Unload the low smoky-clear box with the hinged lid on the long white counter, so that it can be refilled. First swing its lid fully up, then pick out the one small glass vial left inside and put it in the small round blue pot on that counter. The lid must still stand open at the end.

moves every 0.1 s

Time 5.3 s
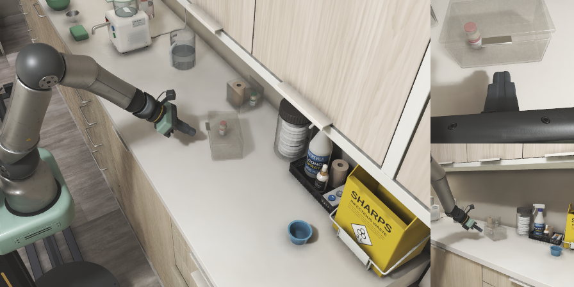C544 R485741508576564508511500401000e406638450

R509500502
R518501504
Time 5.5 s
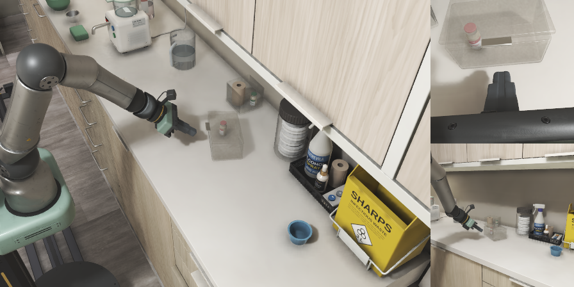C544 R487741508576564508511500401000e407639449

R520502504
R516500503
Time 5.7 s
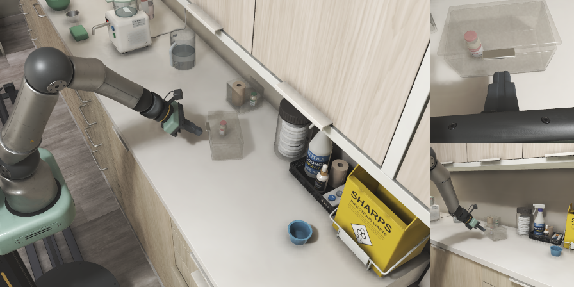C544 R490741509576564508511500401000e410641449

R511493502
R507488501
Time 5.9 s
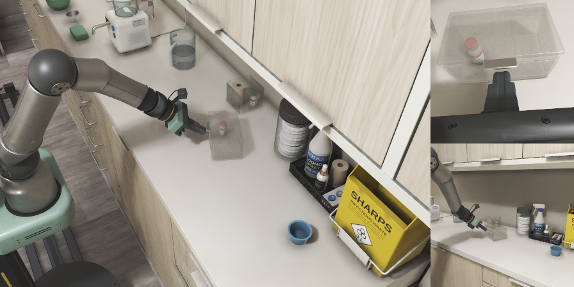C544 R493741509576564508511500401000e411641449

R504482501500499499500
R505478501
